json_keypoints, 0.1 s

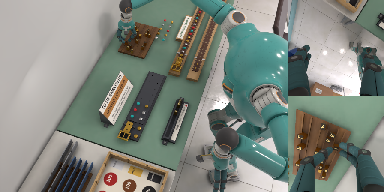R 609 -415 60, 3 -2 -100, 100 -3 4, 17, tips 0 -17 145, 12 16 146, -12 17 146. L 330 480 234, 0 0 -100, 0 -100 0, 126, tips 0 75 145, 12 -74 147, -12 -74 147. Base. Camera 634 978 1394, -5 -60 -80, -100 9 0
{"right": {"points": [605.0, -412.8, 179.4, 590.9, -414.1, 58.9, 627.5, -415.2, 60.2], "thumb": [0.0, -17.4, 145.3], "index": [11.5, 16.3, 146.4], "middle": [-11.5, 16.5, 146.4]}, "left": {"points": [330.2, 479.6, 354.4, 330.4, 406.6, 234.4, 330.2, 552.7, 234.4], "thumb": [0.0, 75.1, 145.4], "index": [11.5, -74.1, 146.5], "middle": [-11.5, -74.1, 146.5]}, "base": [0.0, 0.0, 0.000]}

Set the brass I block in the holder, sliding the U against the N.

{"right": {"points": [604.9, -414.2, 171.4, 590.7, -415.5, 50.8, 627.4, -416.6, 52.1], "thumb": [0.0, -17.5, 145.3], "index": [11.5, 16.0, 146.4], "middle": [-11.5, 16.2, 146.5]}, "base": [-0.1, -0.1, 0.000]}
